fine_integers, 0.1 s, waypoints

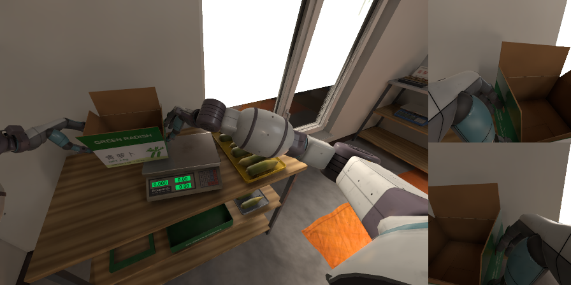R 754 -95 248, 27 57 -77, 96 -20 19, 57, tips 21 19 153, 30 97 154, 6 97 154. L 799 195 253, 5 -64 -77, -97 16 -20, 57, tips 21 -19 153, 30 -96 155, 6 -96 154. Base. Head -24 39. Camera 157 -35 653, 71 -32 -63, -41 -91 0
75351,-9461,24828,-20599,-17962,-8958,5727,2135,1923,15339,2996,9673,15439,594,9706,15421,79941,19455,25342,16430,-20760,7945,5681,2140,-1912,15292,2999,-9644,15460,599,-9622,15430,0,0,0,-4205,6868

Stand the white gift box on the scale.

73685,-14412,24727,-20083,-18372,-8834,5721,2142,2025,15336,3185,9657,15428,595,9669,15422,78325,13700,25242,16683,-20597,8060,5704,2086,-1873,15360,3199,-9725,15487,598,-9642,15435,0,-37,0,-4041,6715
